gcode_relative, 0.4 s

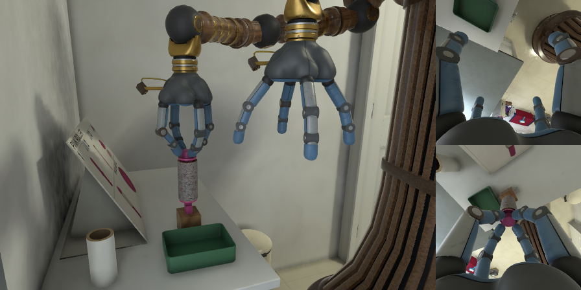R 743 259 225, 0 0 -100, -84 -54 0, 28, tips 0 -24 178, 24 -1 178, 1 24 178, -23 0 178. L 521 389 279, 1 0 -100, -5 -100 0, 195, tips 0 110 179, 110 0 179, 0 -110 179, -110 0 179. Camera 699 944 394, -4 -97 -23, -100 4 0

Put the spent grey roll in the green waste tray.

T1 G91 G1 X0.1 Y0.1 Z0.1 A0.0 B-0.3 C-41.2 S37.5
T1 M100 (thumb) 0.0 -3.8 0.4
T1 M100 (index) 1.7 -0.1 0.0
T1 M100 (middle) -0.9 4.4 0.5
T1 M100 (ring) -4.5 0.1 0.3
T2 G91 G1 X0.0 Y-0.1 Z0.0
